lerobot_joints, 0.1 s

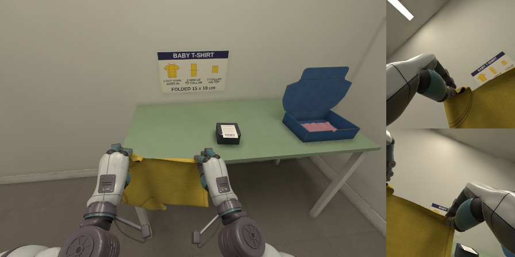R joints 27 28 -31 134 -54 -35 76, 634 -65 967, 89 25 -37, 40 -6 92, 0, tips 19 49 153, 29 64 155, 6 63 154. L joints 53 55 -56 142 -51 -72 79, 628 166 1012, 91 8 -40, -41 6 -91, 0, tips 21 -52 153, 30 -66 155, 5 -61 155. Torso joints 413. Base. Head -5 35. Camera 232 -8 1382, 82 -7 -57, -9 -100 0
{"right_j1.pos": 27.4, "right_j2.pos": 27.9, "right_j3.pos": -30.5, "right_j4.pos": 134.2, "right_j5.pos": -54.2, "right_j6.pos": -35.3, "right_j7.pos": 76.1, "right_grip.pos": 0, "right_thumb_x.pos": 19.1, "right_thumb_y.pos": 49.4, "right_thumb_z.pos": 153.1, "right_index_x.pos": 28.9, "right_index_y.pos": 63.6, "right_index_z.pos": 155.1, "right_middle_x.pos": 5.7, "right_middle_y.pos": 63.2, "right_middle_z.pos": 154.2, "left_j1.pos": 52.7, "left_j2.pos": 54.8, "left_j3.pos": -55.8, "left_j4.pos": 141.7, "left_j5.pos": -51.3, "left_j6.pos": -71.9, "left_j7.pos": 78.8, "left_grip.pos": 0, "left_thumb_x.pos": 20.7, "left_thumb_y.pos": -51.9, "left_thumb_z.pos": 153.1, "left_index_x.pos": 30.3, "left_index_y.pos": -65.8, "left_index_z.pos": 155.2, "left_middle_x.pos": 4.9, "left_middle_y.pos": -60.6, "left_middle_z.pos": 154.7, "t1.pos": 412.6, "forward.pos": 0.0, "left.pos": 0.0, "turn_left.pos": 0.0, "pan.pos": -5.0, "tilt.pos": 34.9}

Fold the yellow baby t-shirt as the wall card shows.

{"right_j1.pos": 27.4, "right_j2.pos": 27.9, "right_j3.pos": -30.5, "right_j4.pos": 134.2, "right_j5.pos": -54.2, "right_j6.pos": -35.4, "right_j7.pos": 76.1, "right_grip.pos": 0, "right_thumb_x.pos": 24.7, "right_thumb_y.pos": 80.6, "right_thumb_z.pos": 139.1, "right_index_x.pos": 28.7, "right_index_y.pos": 40.3, "right_index_z.pos": 144.4, "right_middle_x.pos": 6.6, "right_middle_y.pos": 53.6, "right_middle_z.pos": 148.9, "left_j1.pos": 52.7, "left_j2.pos": 54.8, "left_j3.pos": -55.8, "left_j4.pos": 141.7, "left_j5.pos": -51.3, "left_j6.pos": -71.9, "left_j7.pos": 78.8, "left_grip.pos": 0, "left_thumb_x.pos": 25.7, "left_thumb_y.pos": -82.8, "left_thumb_z.pos": 139.1, "left_index_x.pos": 28.9, "left_index_y.pos": -44.3, "left_index_z.pos": 145.0, "left_middle_x.pos": 6.7, "left_middle_y.pos": -50.6, "left_middle_z.pos": 149.3, "t1.pos": 412.6, "forward.pos": 0.2, "left.pos": 0.0, "turn_left.pos": 0.0, "pan.pos": -5.1, "tilt.pos": 34.9}
